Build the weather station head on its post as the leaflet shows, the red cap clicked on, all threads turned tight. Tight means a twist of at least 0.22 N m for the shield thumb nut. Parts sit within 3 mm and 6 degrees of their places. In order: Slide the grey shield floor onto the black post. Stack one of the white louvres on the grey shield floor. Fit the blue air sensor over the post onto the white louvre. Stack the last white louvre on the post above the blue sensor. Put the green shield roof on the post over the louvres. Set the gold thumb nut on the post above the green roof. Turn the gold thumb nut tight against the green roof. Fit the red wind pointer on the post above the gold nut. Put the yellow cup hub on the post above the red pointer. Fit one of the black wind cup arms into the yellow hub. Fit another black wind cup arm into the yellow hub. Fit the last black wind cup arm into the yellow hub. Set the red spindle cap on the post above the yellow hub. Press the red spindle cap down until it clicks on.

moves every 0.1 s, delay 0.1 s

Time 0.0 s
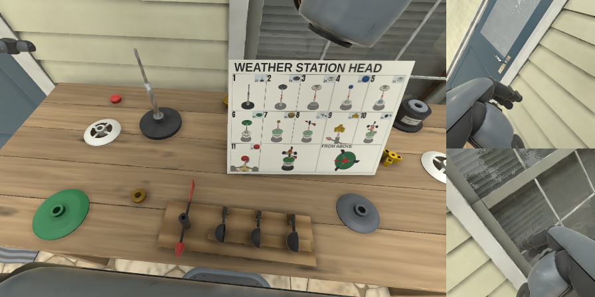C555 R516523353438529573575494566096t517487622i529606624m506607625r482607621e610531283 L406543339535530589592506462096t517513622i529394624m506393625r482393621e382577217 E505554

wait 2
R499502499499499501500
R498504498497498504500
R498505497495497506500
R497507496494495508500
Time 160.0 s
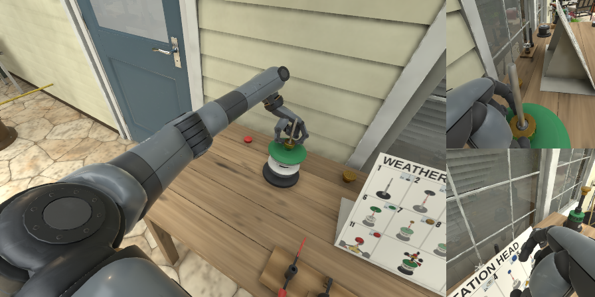C544 R646579293500582558599509488024t517518608i526574609m506544575r487540567e616576185 L557622381497588453400495498016t518477608i526433609m506455564r487458557e481573336 E536544

hold
Li499509497r500499500
Lt500494498i499507498
Lt500498499i500503499
L501500500500499500500t500501500i500500499r500501500
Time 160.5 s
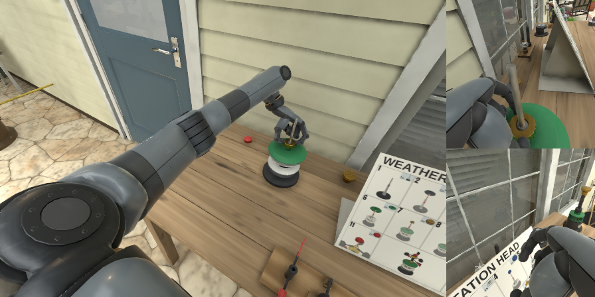C544 R646579293500582558599509488024t517518608i526574609m506544575r487540567e617576185 L557622381495588453400494499016t517477608i526433609m506455564r486458557e483572335 E536544

Lt500502500i500499500
L500500500500498500500t500502500i500498500
L500500500500493500500t500503500i500498500
L499500500500488500500t501505500i501493500m500500502r500500502
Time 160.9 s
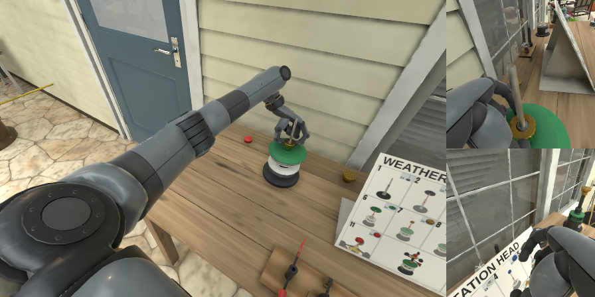C544 R646579293500582558599509488024t517518608i526574609m506544575r487540567e617576185 L557622381496588453400494497019t517479608i526432610m506455564r487458557e482573335 E536544

L498500500500482500500t501508500i501493500m500501506r500501505
L497500500500475501500t501506499i501494499m500501507r500502506
L496501499500468501500t500501499m500501507r500501506
L496501499500463500500m500500505r500500505
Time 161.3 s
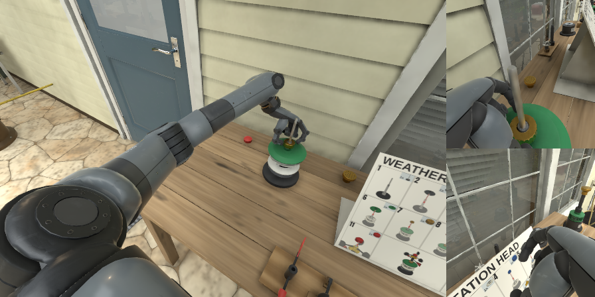C544 R646579293499582558599509488024t517518608i526574609m506544575r487540567e616576185 L557622381508588454405494471029t517486608i527424609m506456569r487459561e467581335 E536544

L496500497500460499500m500500504
L497499496500457499500t500499500r500500502
L499500495499456499500r500500501
L500500496499456500500
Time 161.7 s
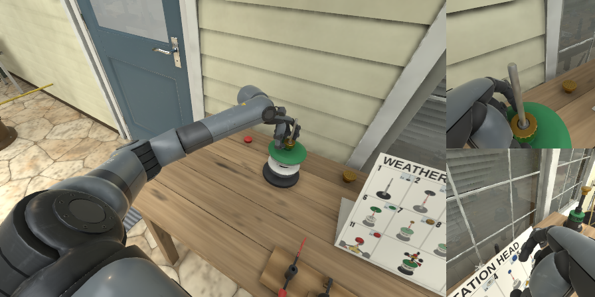C544 R646579293499582558599509488024t517518608i526574609m506544575r487540567e617576185 L556622382532589467437494422028t517484608i527423609m506457574r487460566e449590330 E536544

L500500496500456500500
L500500496501456500500
L500500496500455500500
L501500497500455501500e538512492
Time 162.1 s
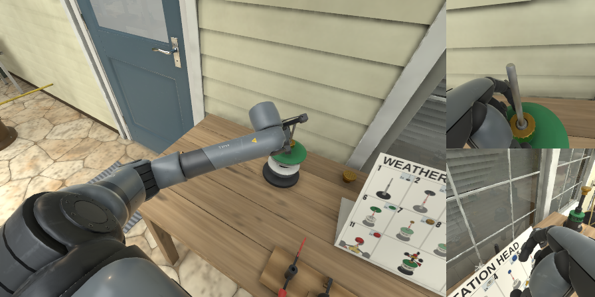C544 R646579293500582558599509488024t517518608i526574609m506544575r487540567e617576185 L556621381547588493497494400028t517484608i527423609m506457575r487460566e451599323 E536544

L502501497500457501500
L502500497500460501500
L502500496500465501500
L502501496499471502500
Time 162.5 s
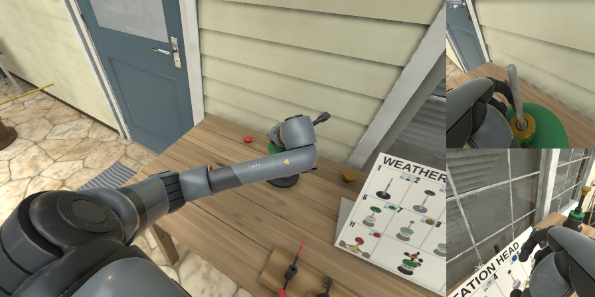C544 R646579293500582558599509488024t517518608i526574609m506544575r487540567e616576185 L556621381543588522557493418028t517484608i527423609m506457575r487460566e468603320 E536544

L501501498499478501500e528494498
L501500499500485501500
L500500499500492501500
hold
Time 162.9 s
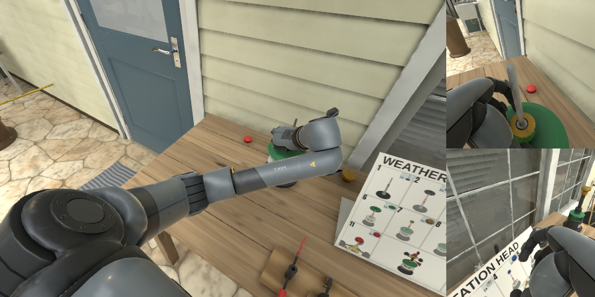C544 R646579293500582558599509488024t517518608i526574609m506544575r487540567e616576185 L556621380532588534581493442028t517484608i527423609m506457575r487460566e480602318 E536544

hold
Lt500497500i500502500
L500500501500501500500t500495500i500505500
L500500501500502500500t500495500
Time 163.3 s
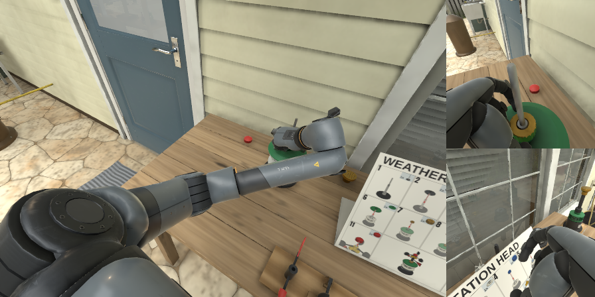C544 R646579293500582558599509488024t517518608i526574609m506544575r487540567e617576185 L556621380531588535583494444027t517484608i527423609m506457575r487460566e481601318 E536544

Lt500496500i500505500
L499500500500501500500i500505500
L499500500500502500500t500498500i500505500
L500500500500507500500t500498500i500505500
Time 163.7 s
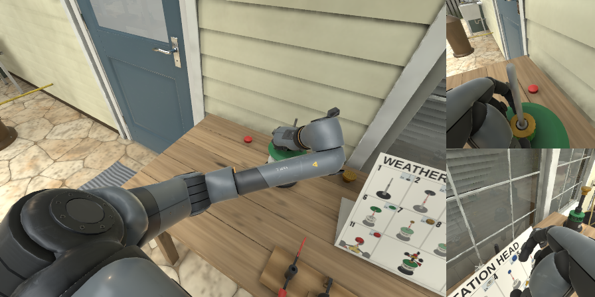C544 R646579293500582558599509488024t517518608i526574609m506544575r487540567e616576185 L556622380532588534581494442018t518478608i526430609m506457575r487460566e481602318 E536544

L500500500500512500500t500502500i500501500
L499500501500518500500t500499499i500503499m500500499r500500499
L499500502500525500500t500495498i499506497m500500497r500500497
L499500502500532500500t500492497i499508496e462500507
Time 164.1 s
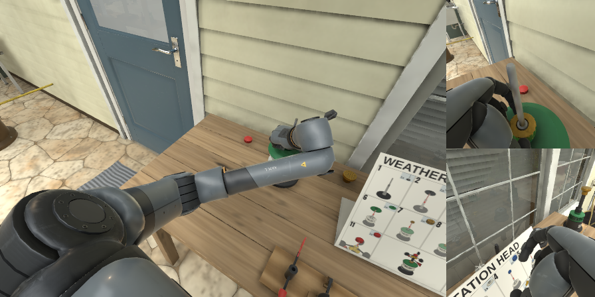C544 R646579293500582558599509488024t517518608i526574609m506544575r487540567e617576185 L556621380538588527567494426018t518478608i526432609m506457574r487460566e475603319 E536544

L499499503499537499500m500500497r500500497
L499499503499540499500t501493499i500508498m500500497r500500497
L500499503500543500500t501492499i499509498m500500497e461487509
L500499503500544500500i499509497m500500497r500500497
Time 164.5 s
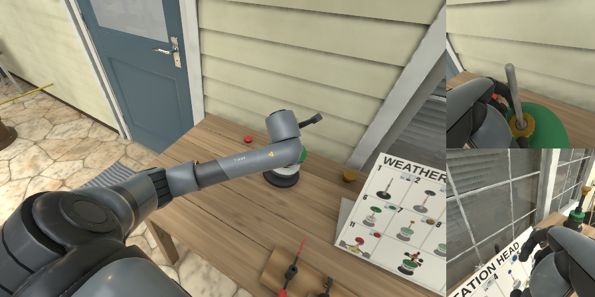C544 R646579293499582558599509488024t517518608i526574609m506544575r487540567e617576185 L556622381547588506525493403016t517476607i526432608m506457571r487460562e458602322 E536544

L501500503500544499500m500500497r500500497
L502501503500544499500t502492497i499510496m500500497
L502500503500544500500m500500497r500499498
L503500503499543500500
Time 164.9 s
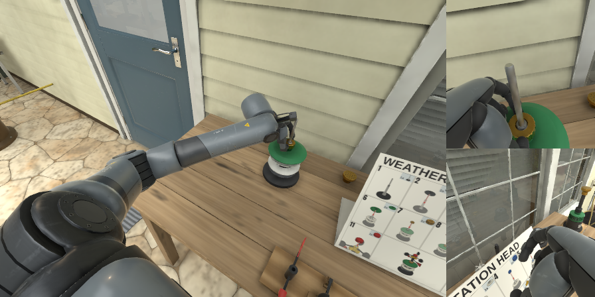C544 R646579293500582558599509488024t517518608i526574609m506544575r487540567e617576185 L556622381538588473453494412015t517476607i526432609m506457567r487459559e448593327 E536544

L503500503499543500500m500499498r500499498
L504500502500542500500
L504500501500540500500
L504500500499535500500
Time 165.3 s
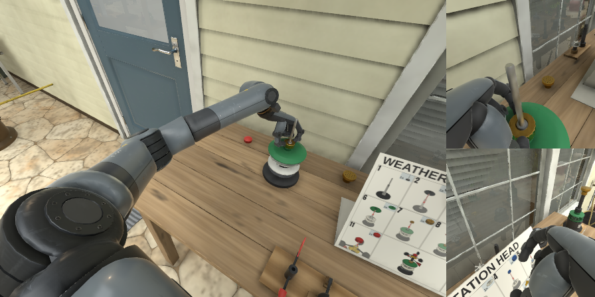C544 R646579293500582558599509488024t517518608i526574609m506544575r487540567e617576185 L557622381518588457413494451016t517476608i526432609m506456564r487458557e457584334 E536544

L504499500499529500500
L503499499500521500500
L502499499500515500500
L502499499499509500500
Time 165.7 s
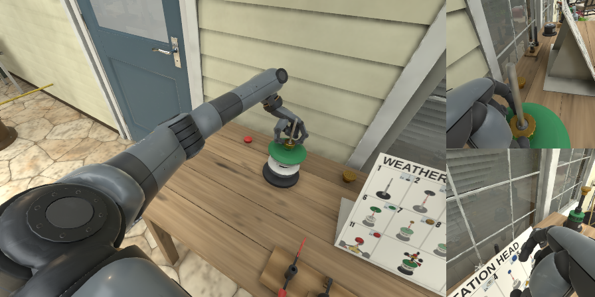C544 R646579293500582558599509488024t517518608i526574609m506544575r487540567e616576185 L557622381498588453400495494016t517476608i526433609m506456564r487458557e476575336 E536544

hold
L501499499500500501500
hold
hold
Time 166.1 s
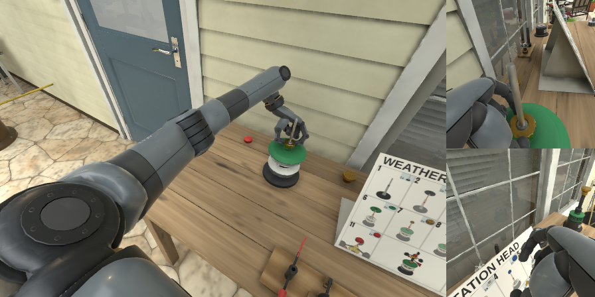C544 R646579293500582558599509488024t517518608i526574609m506544575r487540567e617576185 L557622381496588453400495499016t517476608i526433609m506456564r487458557e482572336 E536544

Lt501494498i499507497m500500499r500499500
L501500499499499501500t501498499i500503499m500500499
Lt500501500i500499500m500500501r500501500
L500500499500498500500t500502500i500499500m500500501r500501500
L500500499500493501500t500502500i500498500
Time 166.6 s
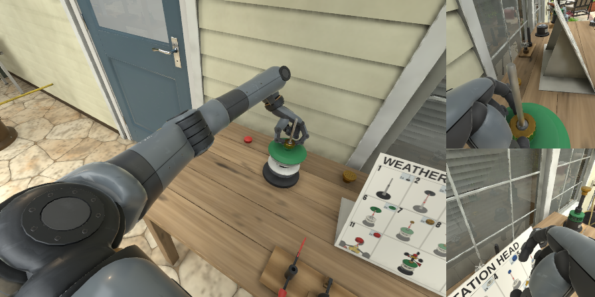C544 R646579293500582558599509488024t517518608i526574609m506544575r487540567e617576185 L557622381496588453400495498017t517477608i526432609m506456564r486458557e482572336 E536544

L499500500500488501500t500503500i500498500
L498500500500482500500t500506500i500494500m500500501r500500502
L497500499500475500500t501508500i501493500m500501505r500501505
L497500499499468500500t500504500m500501507r500500507
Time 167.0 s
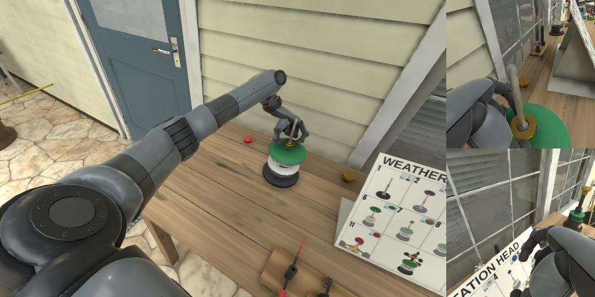C544 R646579293499582558599509488024t517518608i526574609m506544575r487540567e616576185 L557622381504588453402494481022t517481608i526429609m506456565r487459557e471578336 E536544

L497500498499463500500t500501500m500501507r500501506
L497500497500459500500m500500505r500500505
L497500496500457500500t500499500m500499504
L499500496500457499500r500500502
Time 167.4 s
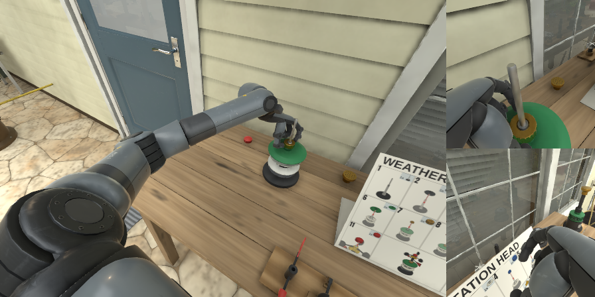C544 R646579293499582558599509488024t517518608i526574609m506544575r487540567e617576185 L556622382526589462426493433028t517485608i527423609m506457572r487460564e451586333 E536544

L500500496500456499500
L500499496500456500500
L500500497500455500500
L500501497500455500500
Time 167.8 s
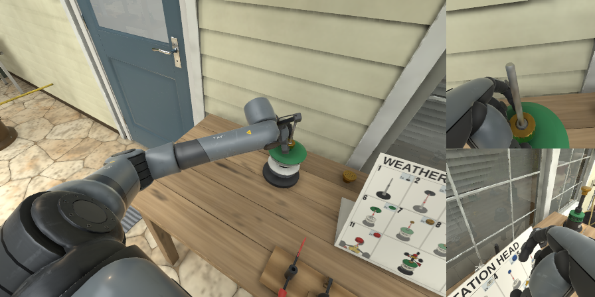C544 R646579293500582558599509488024t517518608i526574609m506544575r487540567e617576185 L556621381545588486481494402028t517484608i527423609m506456575r487460566e448594327 E536544

L500500496500455500500e538514493
L501500497500457501500
L502500497500460501500
L502500497500465501500
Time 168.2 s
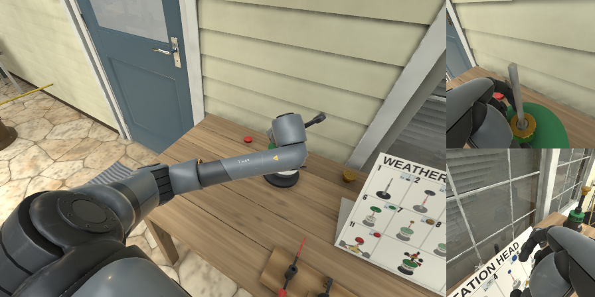C544 R646579293500582558599509488024t517518608i526574609m506544575r487540567e617576185 L556621381545588516544493411028t517484608i527423609m506456575r487460566e462601323 E536544

L501500497499471502500
L501500498499478501500
L501500499500485501500
L501501499500492501500
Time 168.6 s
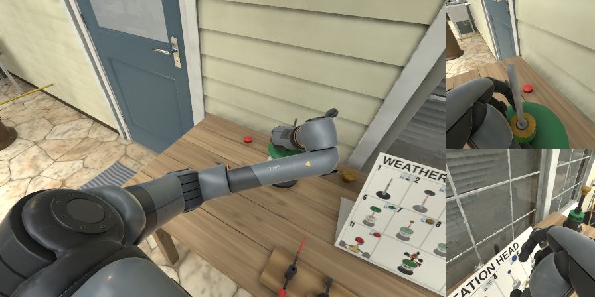C544 R646579293500582558599509488024t517518608i526574609m506544575r487540567e616576185 L556621380534588533578493438028t517484608i527423609m506456575r487460566e478601320 E536544

Le503497502
L500500500
hold
Lt500497500i500503500
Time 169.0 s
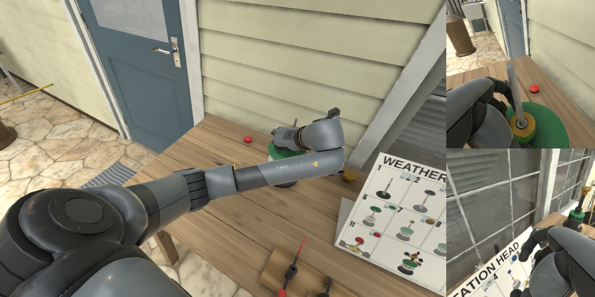C544 R646579293500582558599509488024t517518608i526574609m506544575r487540567e616576185 L556622380531588535582494444028t517484608i527423609m506456575r487460566e480600320 E536544

Lt500495500i499505500
L499500500t500495500i499505500
L499500500500501499500t500496500i499505500
L499500500500502499500i499506500
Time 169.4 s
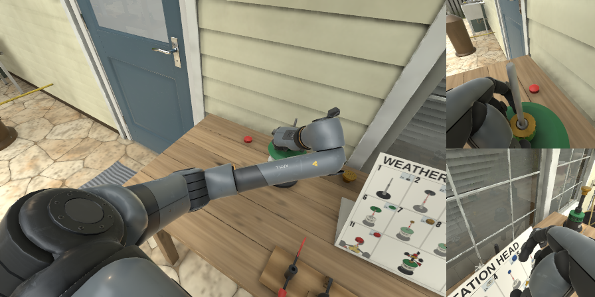C544 R646579293500582558599509488024t517518608i526574609m506544575r487540567e616576185 L556622380531588535582494444022t517480608i526427609m506456575r487460566e480600320 E536544

Lt500498500
L500500500500502500500t500498499i500500499
L500500500500506501500t500502499i500502499
L500500500500512501500t500498499i499505498m500500499r500500499
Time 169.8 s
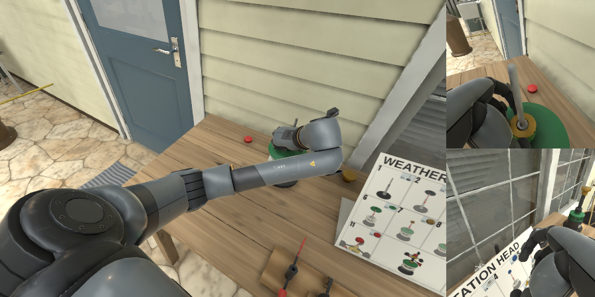C544 R646579293500582558599509488024t517518608i526574609m506544575r487540567e617576185 L556622380533588534580493440018t517478608i526431609m506456575r487460566e479600320 E536544

L499500501500519500500t500495499i499509497m500500497r500500497
L499499502500525499500t501492498i499510496
L499499502500531499500m500500497r500500497e462498507
L499500503500537500500t501491498i499510497m500500497r500500497
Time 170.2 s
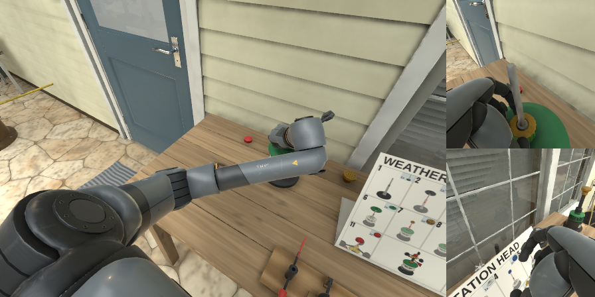C544 R646579293500582558599509488024t517518608i526574609m506544575r487540567e617576185 L556622380542588522558493419016t517477607i526433609m506456572r487460564e470601321 E536544

L499500503500541500500t501493498i499509497m500500497
L500499503500543500500t501494499i499508498m500500497r500500497e461486508
L501500503500543500500t501494498i499509496m500500497r500500497
L501500503500544500500t501493498i499510496m500500497
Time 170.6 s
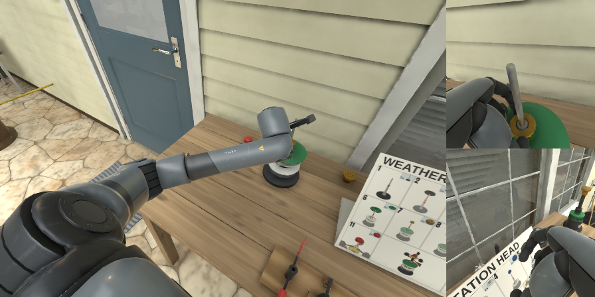C544 R646579293500582558599509488024t517518608i526574609m506544575r487540567e617576185 L556622381547588494500494400016t517476608i526433609m506456569r487460560e452598325 E536544

L502501503500544500500i499511495m500500497r500499498
L503501503499544500500m500500497r500499498
L503500503499543500500m500500497
L503500502500543499500
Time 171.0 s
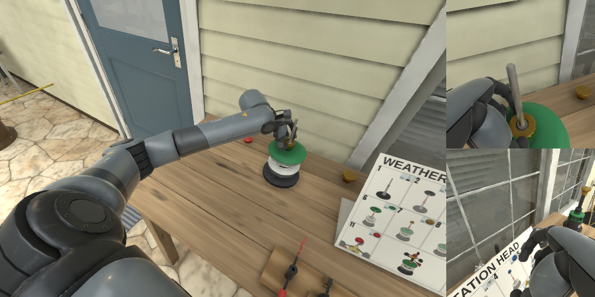C544 R646579293500582558599509488024t517518608i526574609m506544575r487540567e617576185 L556622381533588467439493421016t517476608i526433609m506456565r487459557e447588331 E536544

L504500502500542499500m500499499r500499499
L504500501500540500500
L504500500500535500500
L503500500500529500500
